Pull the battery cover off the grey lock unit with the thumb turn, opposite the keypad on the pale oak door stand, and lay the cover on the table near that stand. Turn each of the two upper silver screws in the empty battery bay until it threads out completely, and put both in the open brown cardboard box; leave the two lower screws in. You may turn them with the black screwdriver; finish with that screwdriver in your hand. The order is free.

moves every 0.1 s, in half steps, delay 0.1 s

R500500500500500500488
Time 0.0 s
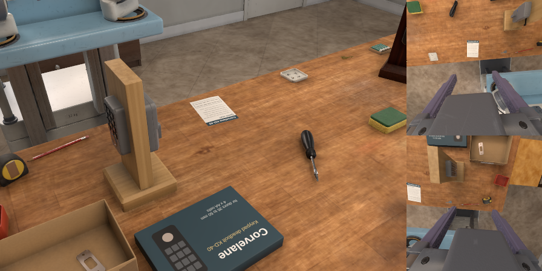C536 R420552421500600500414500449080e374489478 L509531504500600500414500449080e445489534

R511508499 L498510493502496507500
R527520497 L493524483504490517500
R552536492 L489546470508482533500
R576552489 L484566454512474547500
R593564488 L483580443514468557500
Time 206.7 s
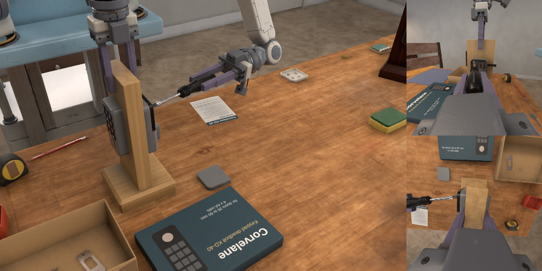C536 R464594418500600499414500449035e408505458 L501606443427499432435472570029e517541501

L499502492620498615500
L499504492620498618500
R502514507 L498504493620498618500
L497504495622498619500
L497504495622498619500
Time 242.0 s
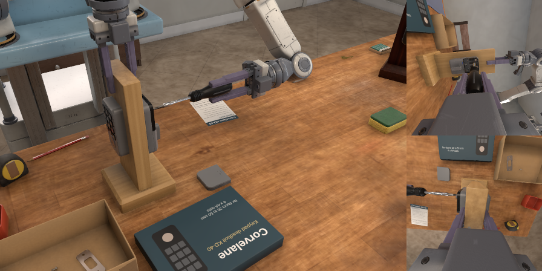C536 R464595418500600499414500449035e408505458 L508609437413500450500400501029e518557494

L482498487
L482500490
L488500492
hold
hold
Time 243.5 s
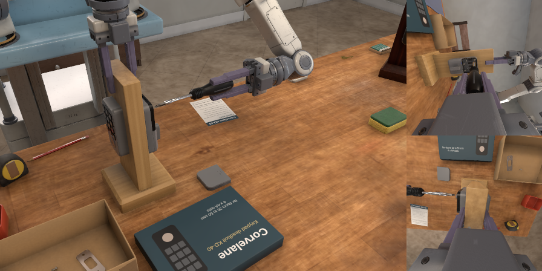C536 R464595418500600499414500449035e408505458 L509608438413499450500400501029e519557495

hold
hold
hold
L496500505470494482500
L491498511439490463500
L487494515415486445500
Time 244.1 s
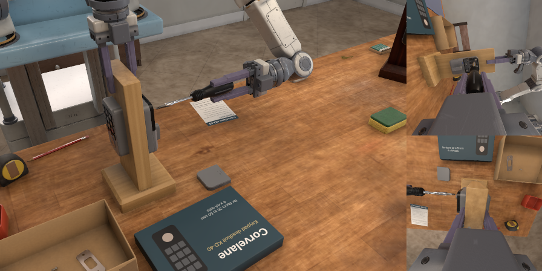C536 R464595418500600499414500449035e408505458 L509609439414499448493401512029e519556495

L483492517405484436500
L480492517403484432500
L477492517403484429500
L477490517404484425500
L476490516406484422500
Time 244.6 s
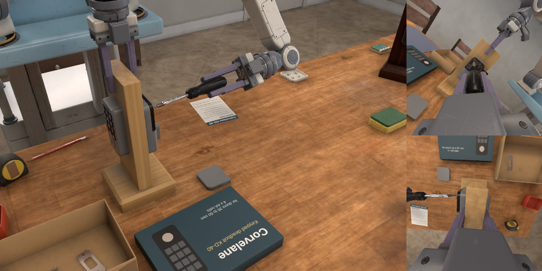C536 R464595418500600499414500449035e408505458 L505607442421500439451439563029e518547499

L477490517409486419500
L478492516415486421500
L482494508438490441500
L484498500
L487498494
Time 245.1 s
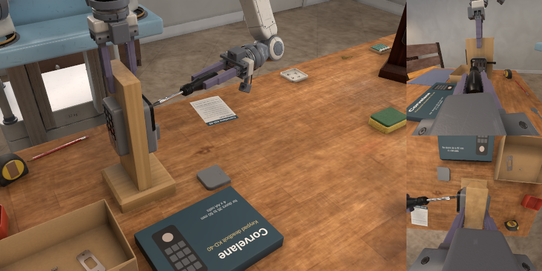C536 R464595418500600499414500449035e408505458 L501606444427502432432502573029e516539502

L488500490
hold
hold
hold
L500500500
L506500502500502500500
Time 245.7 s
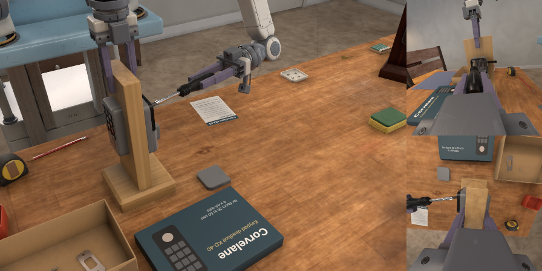C536 R464595418500600499414500449035e408505458 L500606443427502432432505573029e516539501

L508500499497506497500
L512502495492510493500
L512502489489512491500
L512502486489512491500
L508502488492510493500
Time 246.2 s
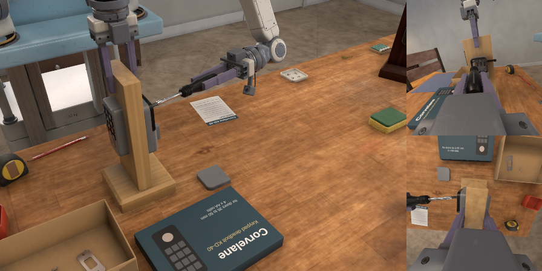C536 R464595418500600499414500449035e408505458 L502606442423503436437511576029e516542500

L502502491
L497500492
L494500495498500499500
L494500495
L495500496
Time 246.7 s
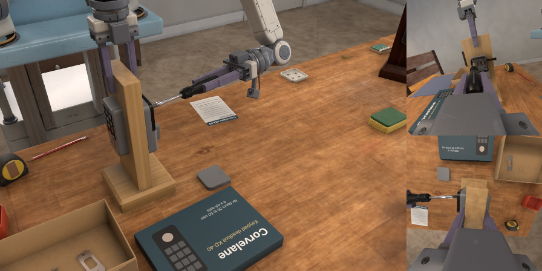C536 R464595418500600499414500449035e408505458 L502606441422503438439514578029e516543498

hold
hold
L497500495535500530500
L498500493571500559500
L499500492601500582500
L499502492613500593500
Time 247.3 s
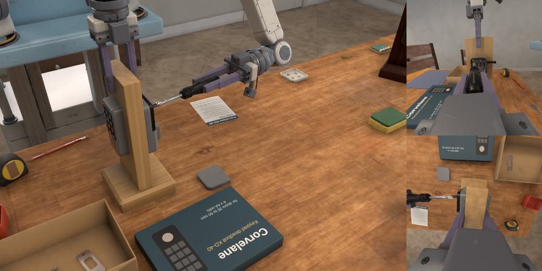C536 R464595418500600499414500449035e408505458 L502606441421502439440480577029e516544498

L499502492618498596500
L498504493620498596500
L498504493620500596500
L498504493619500598500
L497506495621498599500
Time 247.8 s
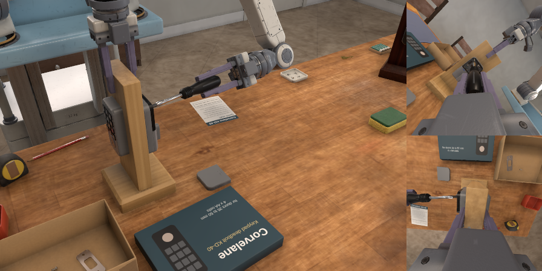C536 R464595418500600499414500449035e408505458 L503607440420500440478407528029e517546497

L497504495621498599500
L495504496621498599500
L495504496621498599500
L494504498621498599500
L494504498614498594500
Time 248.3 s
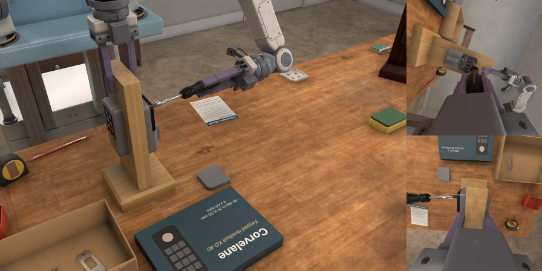C536 R464595418500600499414500449035e408505458 L503608440421498439538421452029e517548497

L494502498586498572500
hold
hold
hold
hold
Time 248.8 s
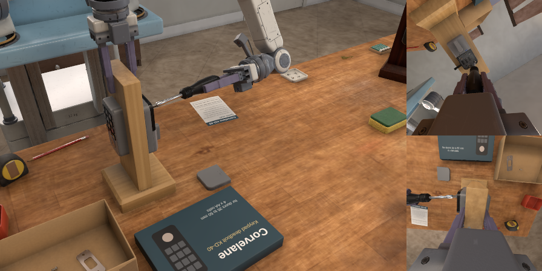C536 R464595418500600499414500449035e408505458 L502608440421498438557457430029e518548497

hold
L495500496538498530500
L494500498572498560500
L493500499602498583500
L493500499613498593500
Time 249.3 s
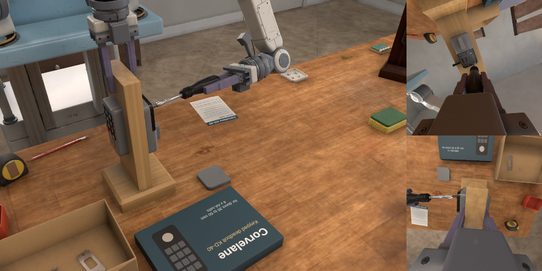C536 R464595418500600499414500449035e408505458 L502608441422498437563492422029e518547498

L493498499618498596500
L493498499619498598500
L493496499622500598500
L494496498622498598500
L494494498622498598500
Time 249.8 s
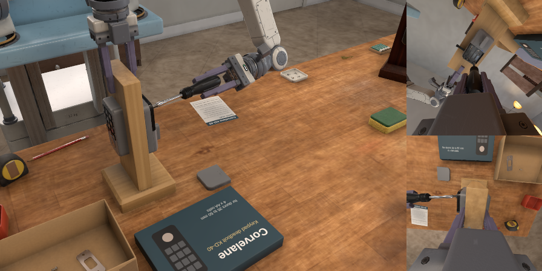C536 R464595418500600499414500449035e408505458 L502608441423499436538580454029e517545499

L494494498622498598500
L495494496622498598500
L495494496621498599500
L497494495619498598500
L497494495614498594500
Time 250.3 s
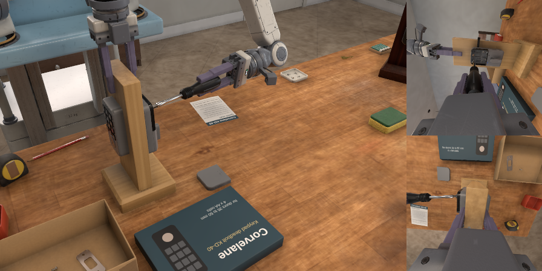C536 R464595418500600499414500449035e408505458 L502607442423502436477593530029e516543499

L497496495586500569500
hold
L495498496523500520500
hold
hold
